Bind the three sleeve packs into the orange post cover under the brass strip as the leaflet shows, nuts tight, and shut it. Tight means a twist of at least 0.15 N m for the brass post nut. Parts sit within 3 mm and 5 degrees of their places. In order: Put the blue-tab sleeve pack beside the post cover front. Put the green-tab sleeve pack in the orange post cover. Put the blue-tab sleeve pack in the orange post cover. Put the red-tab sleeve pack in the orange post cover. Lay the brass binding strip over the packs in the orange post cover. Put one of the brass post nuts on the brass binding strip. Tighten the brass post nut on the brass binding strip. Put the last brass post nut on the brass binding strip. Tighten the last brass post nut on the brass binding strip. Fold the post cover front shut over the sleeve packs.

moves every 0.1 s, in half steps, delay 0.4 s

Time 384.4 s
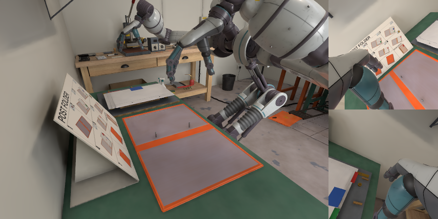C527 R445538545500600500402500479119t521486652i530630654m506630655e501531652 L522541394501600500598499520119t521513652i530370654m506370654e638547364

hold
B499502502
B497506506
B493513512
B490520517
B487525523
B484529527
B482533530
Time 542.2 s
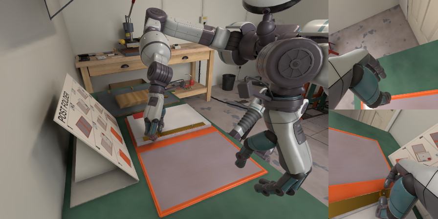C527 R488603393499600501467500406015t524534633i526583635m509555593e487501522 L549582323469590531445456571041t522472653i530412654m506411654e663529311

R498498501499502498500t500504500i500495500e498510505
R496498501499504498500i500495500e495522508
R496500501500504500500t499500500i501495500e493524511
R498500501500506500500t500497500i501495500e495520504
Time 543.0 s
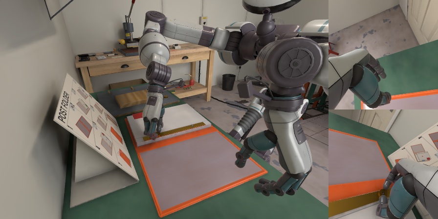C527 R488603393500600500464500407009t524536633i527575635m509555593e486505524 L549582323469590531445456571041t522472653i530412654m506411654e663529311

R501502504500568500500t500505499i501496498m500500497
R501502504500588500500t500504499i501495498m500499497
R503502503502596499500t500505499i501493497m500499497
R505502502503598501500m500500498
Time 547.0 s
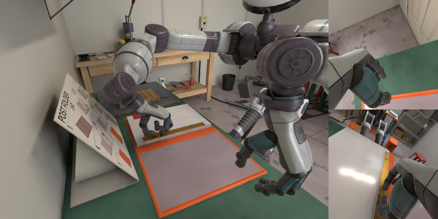C527 R490602392500600500599500516007t523537633i528574636m509556579e488520486 L549582323469590531445456571041t522472653i530412654m506411654e663528311

R496504500497518499500
R500500500500496500500
hold
hold
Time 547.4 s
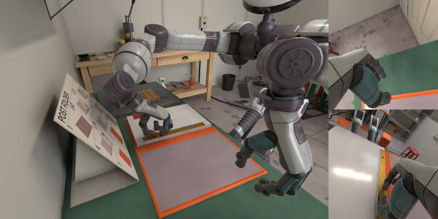C527 R490602392500600501600500503007t523537633i528574636m509556579e487520490 L549582323469590531445456571041t522472653i530412654m506411654e663528311

hold
hold
Rt504516492i502485491
Rt501505498i500495498
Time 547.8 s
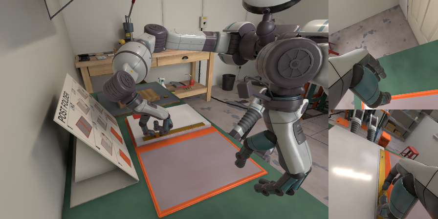C527 R490602392499600501600500505008t524537634i528574636m509556579e487520489 L549582322469590531445456571041t522472653i530412654m506411654e663528311

Rt500499500i500501500
hold
Rt500499500i500502500
Rt500498500i500502500
Rt500496500i500504500m500500501
Rt501494500i499508499m500499506
Ri498509499m500498509
Ri498506499m500498509
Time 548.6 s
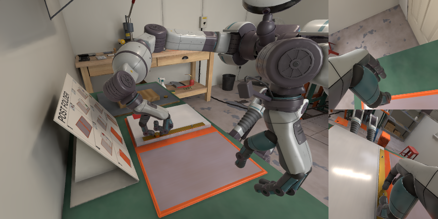C527 R490602392500600501600500505010t523535634i527575636m509556579e487520489 L549582323469590531445456571041t522472653i530412654m506411654e663528311

Rt500501500m500500507
Rm500501505
hold
hold
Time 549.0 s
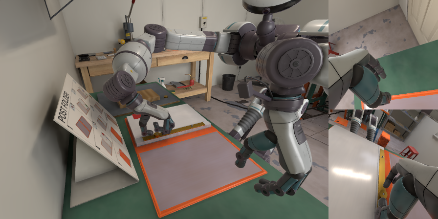C527 R490602392500600501600500505019t524530634i526584635m509554588e487520489 L549582323469590531445456571041t522472653i530412654m506411654e663528311

R500494500500498500500t500501500
R499468503500490500500
R501442515500478500500
R506440556500454500500
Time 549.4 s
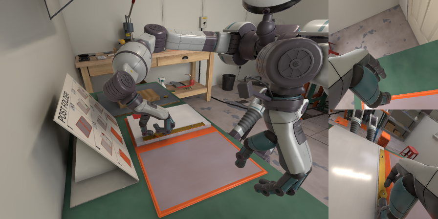C527 R490602392500600501600500505018t524531634i525585635m509555592e487520489 L549582323469590531445456571041t522472653i530412654m506411654e663528311

R511456598502430499500
R512466624503418501500e495462562
R514468631503414501500e497454573
R516468635503412501500e498460580
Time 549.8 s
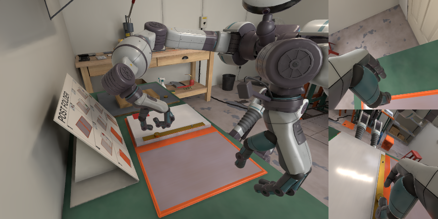C527 R490593397500600500597500522018t524532634i525585635m509555592e487515491 L549582322469590531445456571041t522472653i530412654m506411654e663528311

R514470636503410501500e503454588
R514480636504410500500e510446590
R515492637504412500500e513456598
R515506639504412500500e512480613
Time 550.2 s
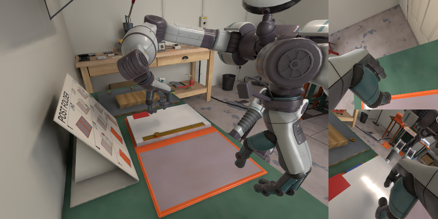C527 R493586423499600499567502574018t524532634i525585635m509555592e486507507 L549582323469590531445456571041t522472653i530412654m506411654e663528311

R515516639504412500500e513500627
R515522637504412500500e519514642
R513522634503414501500e529532658
R514522623503420501500e537550659
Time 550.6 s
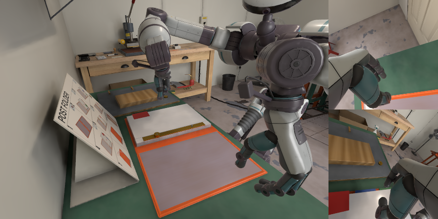C527 R496584452500600498509502600018t524532634i525585635m509555592e488499530 L549582322469590531445456571041t522472653i530412654m506411654e663528311

R514524606503432501500e545554650
R509536565501460502500e531540591
R503544526501484502500
R501534504
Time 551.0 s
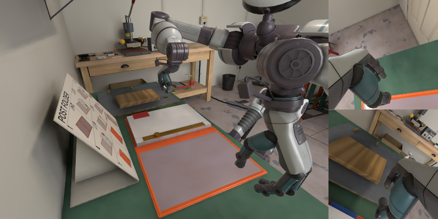C527 R499588479501600499450501586018t524532634i525585635m509555592e494505562 L549582323469590531445456571041t522472653i530412654m506411654e663528311

hold
R500502500
hold
hold
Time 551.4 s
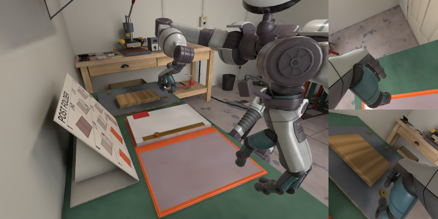C527 R500596488500600500434500575018t524532634i525585635m509555592e498512574 L549582323469590531445456571041t522472653i530412654m506411654e663528311

hold
hold
R497500499
hold
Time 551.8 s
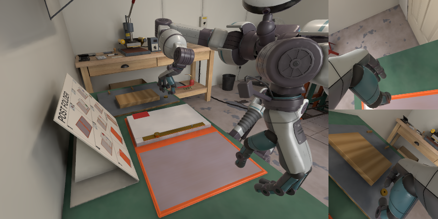C527 R500596488500600500434500576018t524532634i525585635m509555592e498512574 L549582323469590531445456571041t522472653i530412654m506411654e663528311

hold
hold
R496510518i500499500
R494520534t500503499i500497499m500500499
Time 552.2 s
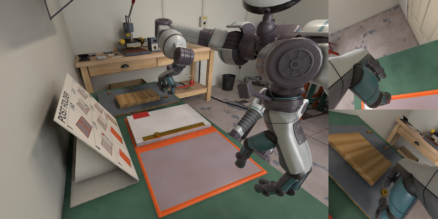C527 R500596488500600500435500576018t524532634i525585635m509555592e498512574 L549582323469590531445456571041t522472653i530412654m506411654e663528311

R492528541t500501500i500499500m499500500
R492528535
R495532521m500500501
R498530507
R500520500
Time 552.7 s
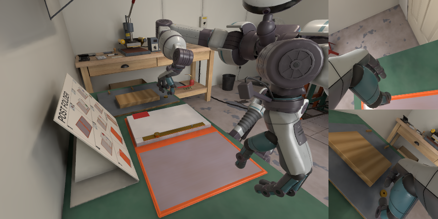C527 R499599492500600500435500576016t524533633i526583635m509555592e501516580 L549582322469590531445456571041t522472653i530412654m506411654e663528311

hold
hold
hold
hold
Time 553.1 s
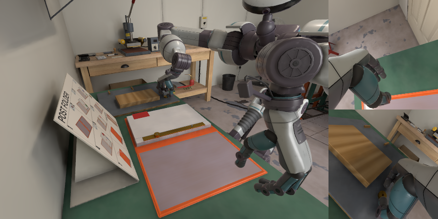C527 R498605496500600500434500575016t524533634i525584635m509555593e501519582 L549582323469590531445456571041t522472653i530412654m506411654e663528311

hold
R500504500
R500508500
R500510500
